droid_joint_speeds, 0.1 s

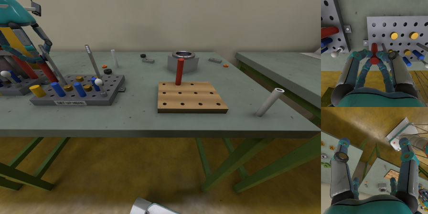R joints 95 104 -57 110 120 -115 -54, 313 -440 1195, 0 -1 -100, 0 100 -1, 126, tips 0 -73 123, 72 0 123, 0 72 123, -72 0 123. L joints 51 100 -59 117 -84 75 2, 359 466 931, 0 0 -100, 88 -47 0, 14, tips 0 14 123, 14 0 123, 0 -14 123, -13 0 123. Torso joints 429. Base. Camera 157 26 1029, 71 23 -66, 31 -95 0

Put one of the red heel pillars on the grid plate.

[0.00, -0.01, 0.00, 0.00, 0.00, 0.00, 0.00, 0.00, 0.000, 0.000, 0.000, 0.000, 0.000, 0.000, 0.000, 0.000, 0.000, 0.000, 0.000, 0.000, 0.00, -0.04, 0.00, -0.02, -0.02, 0.01, 0.01, 1.00, 0.000, 0.000, 0.000, 0.000, 0.000, 0.009, 0.000, 0.000, 0.000, 0.000, 0.000, 0.000, 0.000, 0.000, 0.000, 0.00]
